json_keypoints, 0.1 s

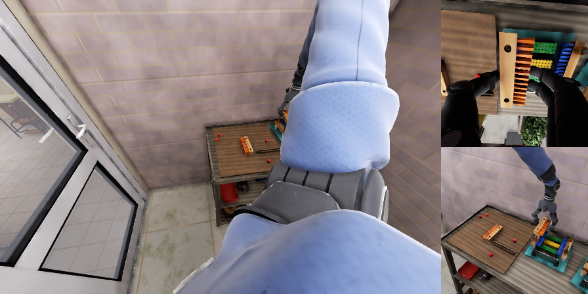R 389 -1020 173, -1 0 -100, -59 -81 1, 51, tips 0 -37 176, 15 36 178, -15 36 178. Base. Head -46 44. Camera 111 -70 734, 49 -51 -71, -72 -69 0
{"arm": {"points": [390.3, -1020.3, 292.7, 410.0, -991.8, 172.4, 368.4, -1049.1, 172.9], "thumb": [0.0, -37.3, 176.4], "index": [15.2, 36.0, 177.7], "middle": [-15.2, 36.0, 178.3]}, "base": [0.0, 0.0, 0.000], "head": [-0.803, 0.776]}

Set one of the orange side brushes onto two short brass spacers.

{"arm": {"points": [389.8, -1019.7, 282.6, 405.2, -997.2, 162.4, 372.2, -1042.7, 162.8], "thumb": [0.0, -23.7, 173.3], "index": [15.2, 25.4, 175.6], "middle": [-15.2, 24.2, 176.1]}}
